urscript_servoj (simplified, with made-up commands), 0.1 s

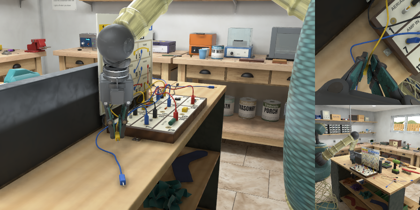R joints 125 4 56 111 -71 -60 134, 592 137 935, 13 -12 -98, -67 -74 0, 11. Torso joints 605. Base. Camera 52 684 1219, 57 -77 -27, -80 -60 2
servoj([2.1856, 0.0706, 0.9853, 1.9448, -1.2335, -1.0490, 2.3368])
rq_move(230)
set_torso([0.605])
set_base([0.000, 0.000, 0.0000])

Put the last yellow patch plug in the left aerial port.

servoj([2.2004, 0.0891, 0.9921, 1.9940, -1.3213, -1.0362, 2.1551])
rq_move(255)
set_base([0.000, 0.000, 0.0002])
